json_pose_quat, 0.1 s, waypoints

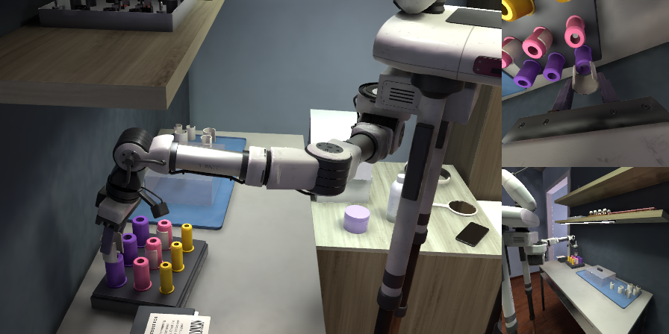R 617 574 933, 28 8 -96, -28 96 0, 43. Base. Camera -20 1201 1555, 41 -79 -46, -88 -47 3
{"arm": {"position": [0.617, 0.574, 0.933], "rotation": [0.147, -0.140, 0.979, 0.020], "gripper": 0.043}, "base": [0.000, 0.000, 0.000]}

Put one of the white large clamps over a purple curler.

{"arm": {"position": [0.617, 0.574, 0.898], "rotation": [0.146, -0.149, 0.978, 0.024], "gripper": 0.035}}
